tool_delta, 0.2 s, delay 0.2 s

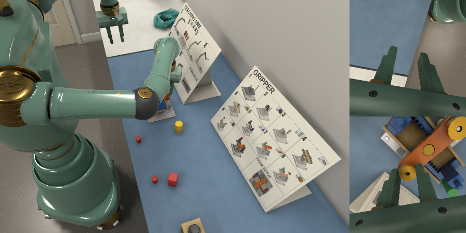R -30 738 754, -1 100 0, -97 -1 23, 25. L -238 587 900, 0 100 1, -95 0 -31, 33. Base. Camera 847, 0 77 64, 100 0 0

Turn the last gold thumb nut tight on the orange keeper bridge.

R500499500500500486515 L500500500
